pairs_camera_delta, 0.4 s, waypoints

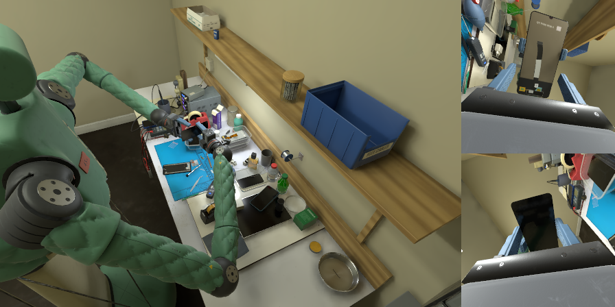R -155 -113 1262, -57 -58 58, 0 71 71, 67. L -203 -103 1251, 82 41 -41, 0 -71 -70, 86. Camera 1043, 1 -72 -70

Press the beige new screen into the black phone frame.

R: position x=+5 y=+12 z=-7 rotation rx=-2.7 ry=+1.0 rz=+0.0 grip=-10 | L: position x=-21 y=-4 z=+11 rotation rx=+3.1 ry=-0.3 rz=+0.4
